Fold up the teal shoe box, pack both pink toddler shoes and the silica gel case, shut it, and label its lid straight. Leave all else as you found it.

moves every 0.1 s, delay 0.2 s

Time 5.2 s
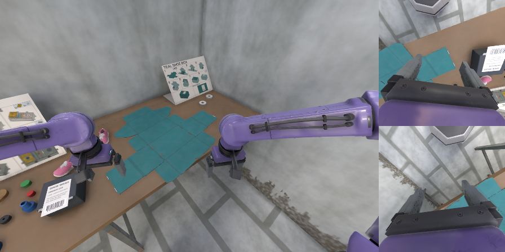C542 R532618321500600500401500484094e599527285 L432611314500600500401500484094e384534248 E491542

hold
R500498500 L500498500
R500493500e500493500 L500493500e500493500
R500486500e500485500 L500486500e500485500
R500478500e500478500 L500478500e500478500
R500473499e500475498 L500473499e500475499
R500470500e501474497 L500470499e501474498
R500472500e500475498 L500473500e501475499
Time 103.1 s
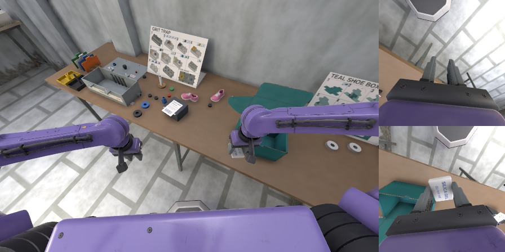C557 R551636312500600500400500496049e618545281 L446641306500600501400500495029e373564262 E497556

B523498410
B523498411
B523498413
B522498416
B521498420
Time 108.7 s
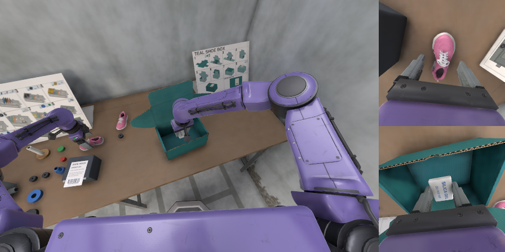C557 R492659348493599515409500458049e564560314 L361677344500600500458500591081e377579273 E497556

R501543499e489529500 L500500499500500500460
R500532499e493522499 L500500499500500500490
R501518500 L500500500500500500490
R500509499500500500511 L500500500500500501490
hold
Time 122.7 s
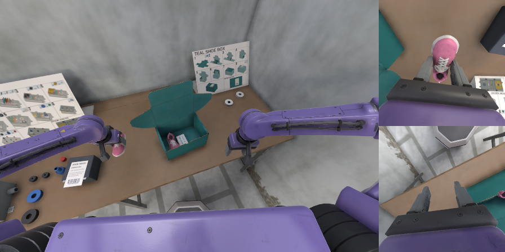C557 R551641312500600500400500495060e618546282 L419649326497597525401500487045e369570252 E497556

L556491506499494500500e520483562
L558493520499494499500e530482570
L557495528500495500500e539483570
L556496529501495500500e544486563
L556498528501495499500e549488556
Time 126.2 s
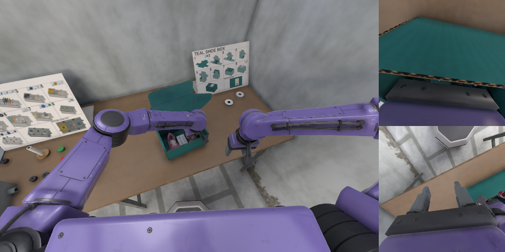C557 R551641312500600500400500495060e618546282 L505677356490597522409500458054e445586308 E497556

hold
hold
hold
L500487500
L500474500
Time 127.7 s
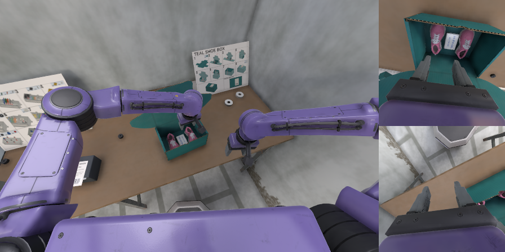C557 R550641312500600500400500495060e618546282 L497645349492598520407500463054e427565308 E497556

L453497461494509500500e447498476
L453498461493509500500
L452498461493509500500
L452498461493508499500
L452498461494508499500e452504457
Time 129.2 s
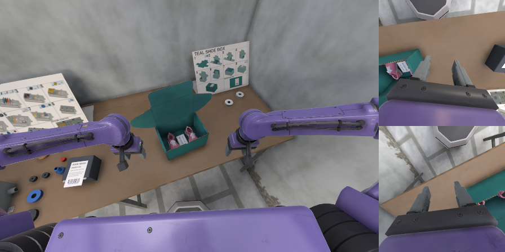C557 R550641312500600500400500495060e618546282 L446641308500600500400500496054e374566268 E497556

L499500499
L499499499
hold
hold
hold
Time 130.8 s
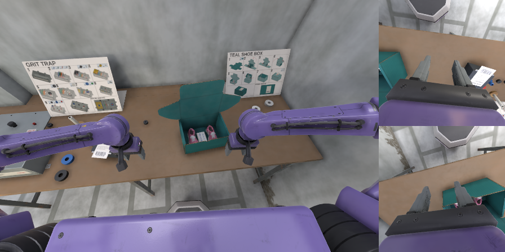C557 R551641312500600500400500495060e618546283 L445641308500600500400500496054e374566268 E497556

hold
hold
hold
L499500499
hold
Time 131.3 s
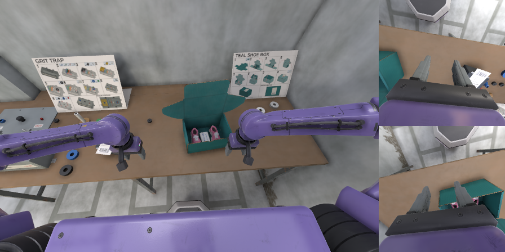C557 R550641312500600500400500495060e618546282 L445641307500600500400500496054e374566268 E497556

hold
R502499502501498501490 L501499502501502500496
R507495514505489503500 L506495510505509498500
R514491526510479506500 L512490519511518496500
R519488535513472508500 L517487526514524495500
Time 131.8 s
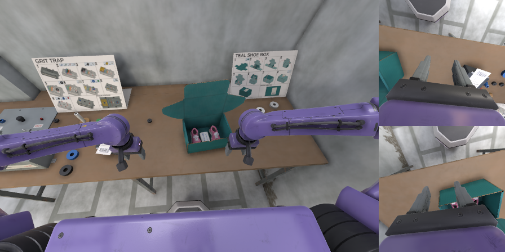C557 R551641312500600500400500495049e618546282 L445641307500600500400500496050e374566268 E497556

R520487537514470509500 L519486527515526495500
R520487538514469509500 L519486527515526495500
R519487537514469508500 L517486527515526494500
R518486536514469508500 L517486527516526494500
R518486536514470508500 L517486527516526494500
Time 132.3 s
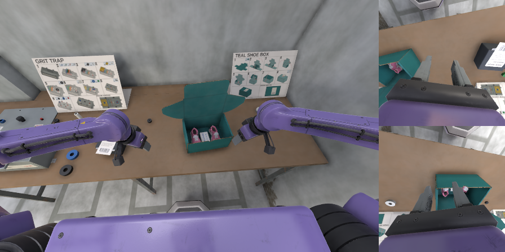C557 R558636327484597516411492454050e629558268 L452635318511598518405504532050e374566269 E497556

R518485536514470508500 L518486526516526494500e500507499
R519486535514469508500 L518485526515526494500e499507499
R519486534514469509500 L518485526515526494500e499506500
R519485535514469509500 L518485527515526494500e502504504
R518485536514469509500 L518485529515526494500
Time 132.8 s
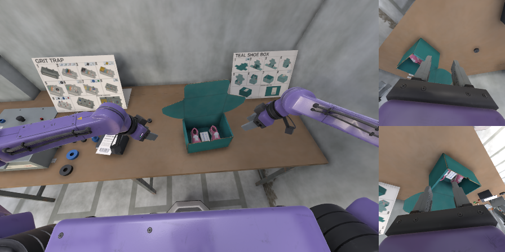C557 R567629344461589522445497417050e632564262 L461628331530590532427500569050e374567268 E497556

R518486539514470508500 L517485533515525494500
R515487546513472508500 L513486540514523494500
R510489553512476507500 L508489547511519495500
R501492556508485505500 L501493549507511497500e513506522
R494496552 L496498545e514507522
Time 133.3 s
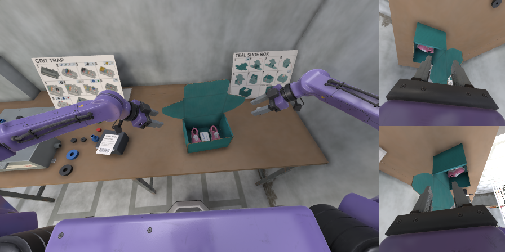C557 R576622361440578516490512401050e628561273 L469621345552578535460486591050e376569273 E497556

R493499534502499501500 L495500529501501499500e509505513
hold
L499499501
hold
hold
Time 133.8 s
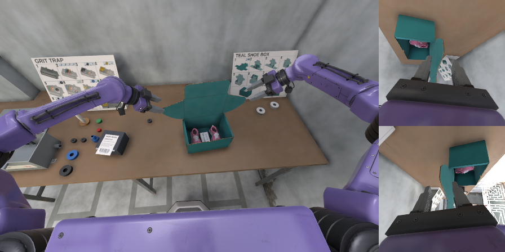C557 R575621380434574512503519402050e615561291 L469621361558574533470482593050e382571280 E497556

hold
hold
hold
R500500500 L500500501
hold
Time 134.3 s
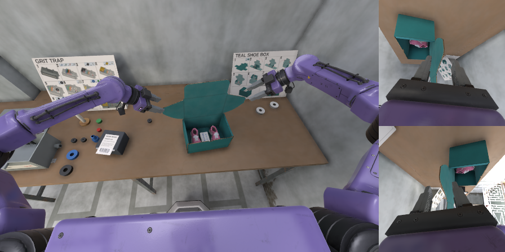C557 R575621380434574513502519402050e616561291 L469620362558574534469481593050e381571280 E497556

R500501501
hold
hold
hold
R490511499495496499500 L510511502496504499500
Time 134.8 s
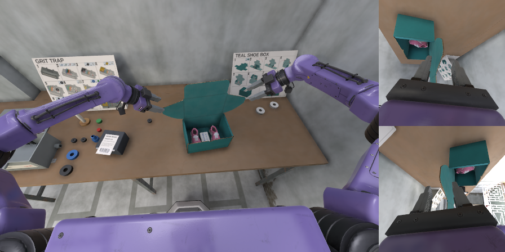C557 R575621381434574513502519402050e615561292 L469620362558574534469481593050e382571281 E497556

R480523499490491498500 L519523504491508499500
R472532500487489497500 L525532507487510498500
R474531502487489497500 L523531509487510498500
R482521501492493498500 L516521505491507498500
hold
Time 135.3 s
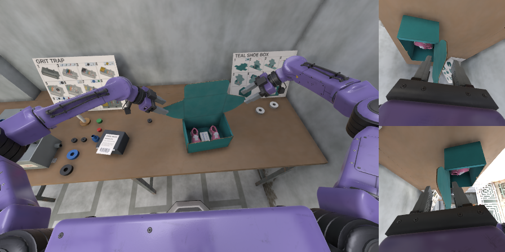C557 R569627381435576500511509401050e607564300 L474627364561576522477491597050e387574288 E497556

R499500497500499500500 L501500498500500500500
R501498497500500500470 L500498498501499500470
hold
L500501501500500500500
R499501501 L500501501
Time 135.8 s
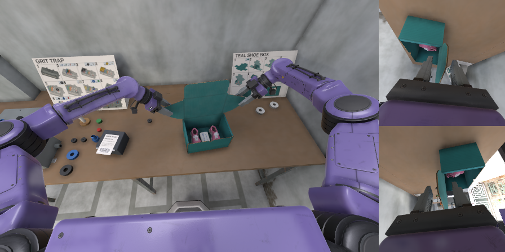C557 R565632380436577490518502402035e600568306 L478632365563576513482498598029e393577293 E497556

R499500500500500500480 L500500500500500500480
hold
hold
L500500500
R500500500
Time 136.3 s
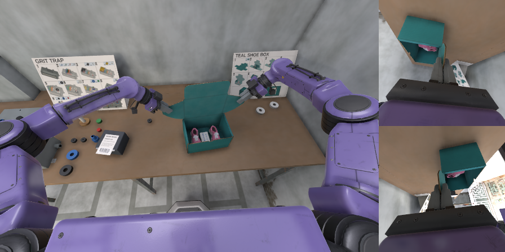C557 R565633380436577490518502402006e600568305 L478632365563576513482498598006e393577292 E497556

hold
hold
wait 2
R500499499 L501499499
R500498498 L501498498
hold
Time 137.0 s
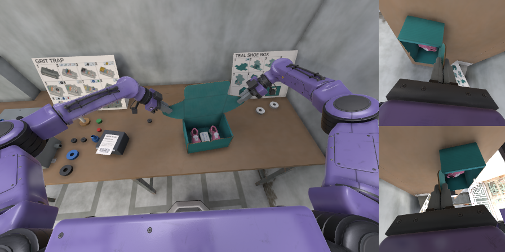C557 R565633380436577490518501402006e600568305 L478633365563576513482498598006e393577292 E497556

hold
hold
hold
R500500496499508500500 L502500496499492500500e495498496
R500500491498517500500 L503500492498483500500e490495491
R500499486499523500500e539485469 L505499487499477500500e487487490
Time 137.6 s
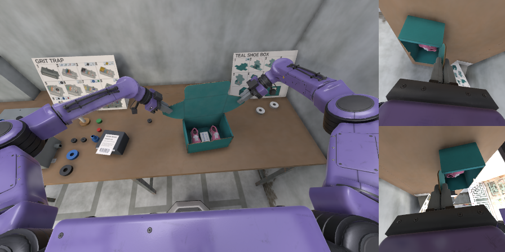C557 R565632380436577490518502402006e600568304 L479632364563576513482498598006e392576292 E497556

R499498483500525500500 L507499484500475500500e489483491
R498499483500526500500 L508500484500474500500
R497499484500526500500 L509499486499474500500
R495500485500526500500 L510500488499474501500
R494500485500526500500 L511501488499474501500e507492507
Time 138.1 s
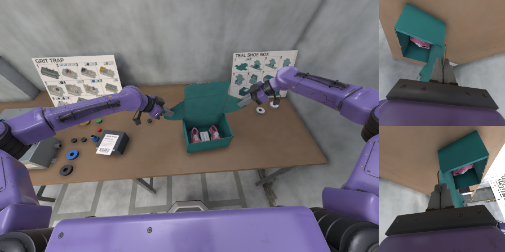C557 R565632375437577511484501401006e615561292 L480632359556576533450499587006e388571288 E497556

R492500486500525500500 L512501489499474501500
R491500486500525501500 L513501489499475501500
R490500487500524501500 L514500491500475500500
R488500488500524500500 L515500493500475500500
R487499489499524500500 L516500494500475500500
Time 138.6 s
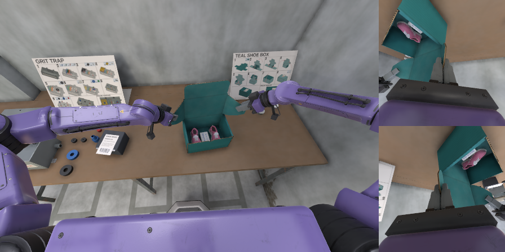C557 R562633368447577536444500417006e623554280 L485632354538576552419500558006e391568291 E497556

R487499489499525499500 L516500495500475501500
R487500491499524499500 L516500496500475501500e539499523
R487500492499524498500 L516500497500476500500
R487501493500524498500 L516501498502476500500
R487502493501525499500 L517502497503476501500
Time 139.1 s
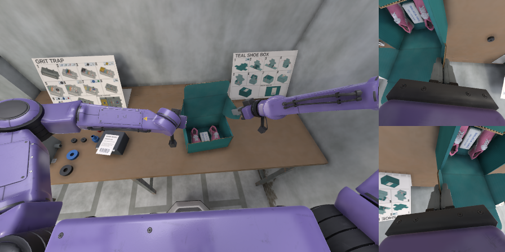C557 R556632363465576555415499448006e600526285 L492632351512577563402500519006e406566301 E497556

R487504493504524500500 L517504497506476501500
R488506492507522502500 L516506496509477501500e550502511
R491511489513516503500 L513511492515483501500e546506507
R495515487518510505500e465525519 L509515489520490502500e541510505
R499517487520504504500e489532530 L506517488522496503500e531520503
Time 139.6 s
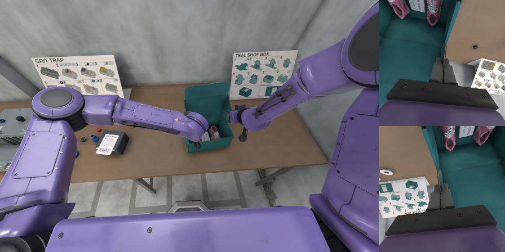C557 R551633359489571569401499485006e556516289 L499633350486573567402500479006e428565308 E497556

R501517489519500503500e504535536 L505517489520499503500e509554499
R502518490519498503500e507545536 L503519490520501504500e492587491
R503520491521497503500e504557536 L500521490522503506500e488595481
R502518492519497502500e501555529 L498519491520504506500e492571479
R501512494e500536516 L498512493e497538486
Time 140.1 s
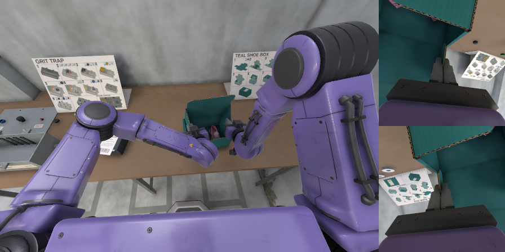C557 R550640354492545589400495493006e548532302 L502640345477547585404505471006e437583309 E497556

R500505497504498500500e502513506 L500505496505501501500
Re502501501
hold
hold
L500500499500500500510
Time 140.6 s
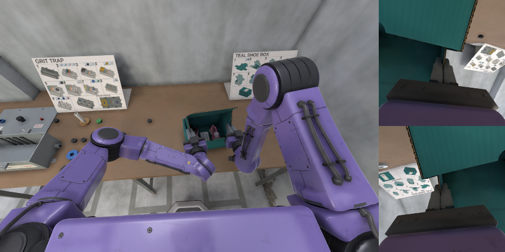C557 R551645352488528595401495489006e548547310 L502645343478529593403505475006e435601303 E497556

L500500499500500500507
Le498504498
hold
L499500500500500500509
L500500499e498506497
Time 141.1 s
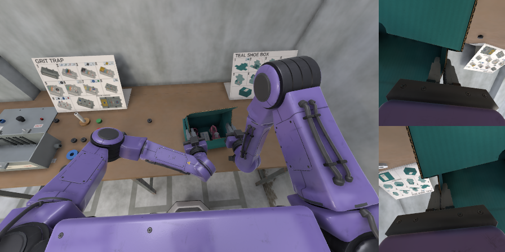C557 R551645352488529595401495489006e549546309 L502645342478529593403505475013e435602303 E497556

L503497488e497520489
L510491468e499544474
L502487458498501501500e491551465
L479488467496502502500e469535469
L457490488492505503500e448501487
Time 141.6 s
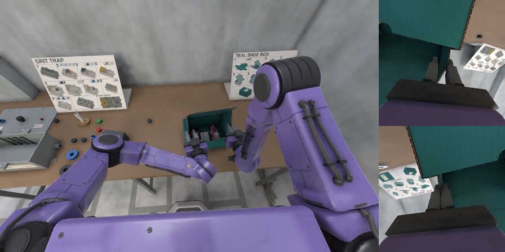C557 R551645351488529595401495489006e549546309 L503644338478530593403505475022e434610299 E497556

L447491508487507503500
L452489523480508504500
L465485534474508505500
L480481538470509507500
L490477536469512507500
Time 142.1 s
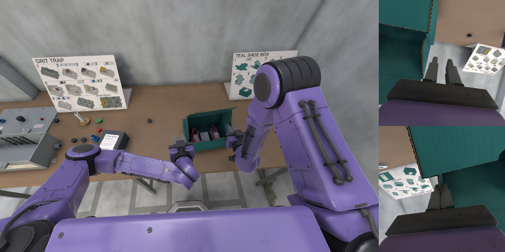C557 R551645352488529595401495489006e549546309 L487639333484544588401498483022e413608294 E497556

L495474531471515508500
L498471526473519508500
L502469521475522508500
L504468517476523507500
L507468514478524508540e511481509
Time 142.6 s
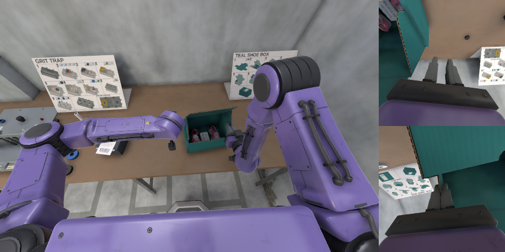C557 R551645352488529595401495489006e549546309 L481628349491578562402482509022e404586299 E497556

L508468511479526508540e518484511
L510470510480527508530e524482513
L514472509480527507500e530481514
L521476508481527506500e538484515
L531481507483528504500e547489515
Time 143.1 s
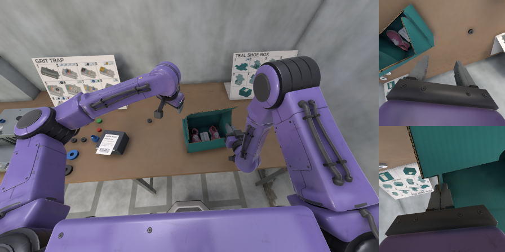C557 R551645352488529595401495489006e549546309 L484613356499595532417482553073e410576303 E497556

Re499501501 L542489506485529503500e555493513
L553497505487530501500e565498509
L560503503488530500500e572500504
Re500500500 L562504503489529499500e579498497
L553505501491525499500e575495490
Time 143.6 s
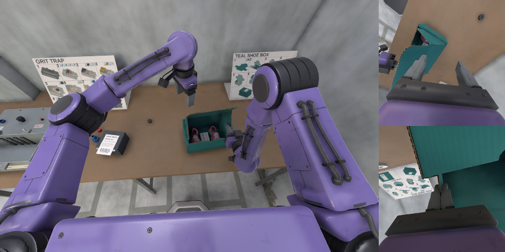C557 R551645352488529595401495489006e549547309 L500606359501600504451497587073e433571309 E497556

L532504500495515499500
L512502500
R500500500499501500500
hold
hold
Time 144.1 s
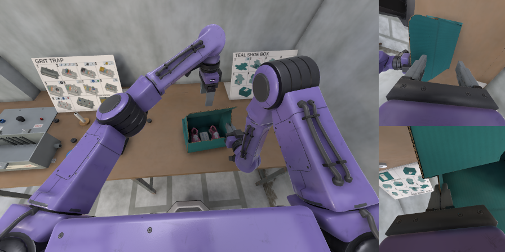C557 R550645352488529595401495489006e547546309 L519607359501600490482510598073e460569307 E497556

hold
hold
L501500500
hold
hold
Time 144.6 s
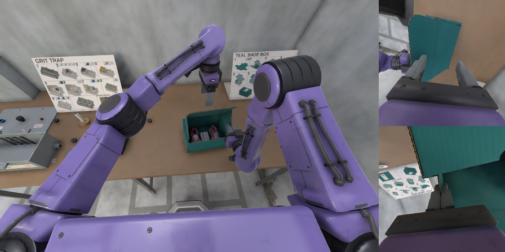C557 R551645352488529595401496489006e548546309 L519607359501600491482509598073e460569307 E497556

hold
L503507490
L504515479
L505522473
L504525475e482521503
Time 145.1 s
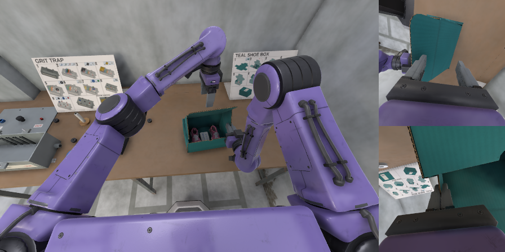C557 R551645352488529595401496489006e548546309 L520609357502600491481509598073e459569307 E497556

L504530480
L503534485
L501536493
L500537501e500521497
L498536509e505520496
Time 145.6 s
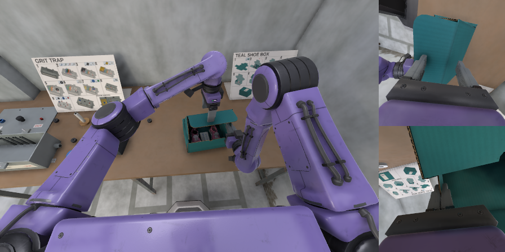C557 R551645351488528595401496489006e548546309 L522621348502600491481509598073e451578308 E497556

L497532514e508518495
L497522512e506510497
hold
hold
hold
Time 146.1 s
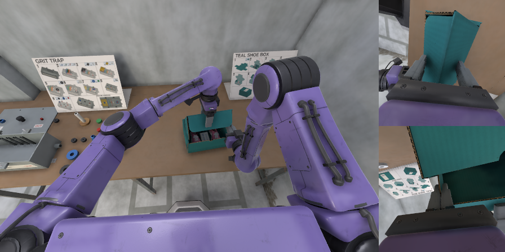C557 R551645352489529595401496489006e548546309 L521634352502600490482510598073e453586307 E497556

R500500500500500500510 L499501502
R500500500500500500507
hold
hold
R499500500499500500509
